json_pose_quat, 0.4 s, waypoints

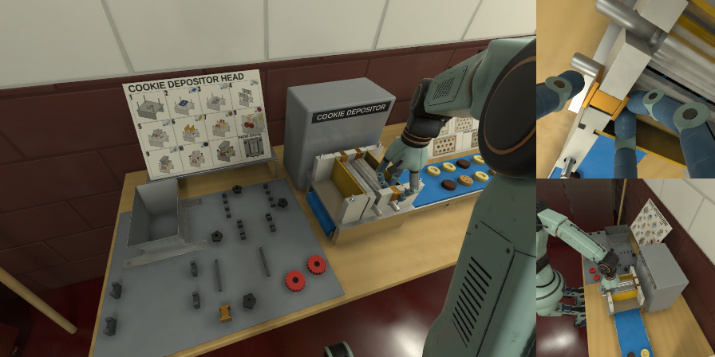R 381 -268 974, 0 -1 -100, 100 -1 0, 27, tips 0 -45 147, 8 5 147, -9 5 147. Base. Camera 56 186 1437, 68 -21 -70, -29 -96 0
{"arm": {"position": [0.381, -0.268, 0.974], "rotation": [0.002, 0.710, 0.705, -0.004], "gripper": 0.027, "thumb": [0.000, -0.045, 0.147], "index": [0.008, 0.005, 0.147], "middle": [-0.009, 0.005, 0.147]}, "base": [0.000, 0.000, 0.000]}

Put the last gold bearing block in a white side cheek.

{"arm": {"position": [0.374, -0.247, 1.007], "rotation": [0.002, 0.638, 0.770, -0.004], "gripper": 0.076, "thumb": [0.000, -0.046, 0.147], "index": [0.039, 0.023, 0.147], "middle": [-0.040, 0.023, 0.147]}}
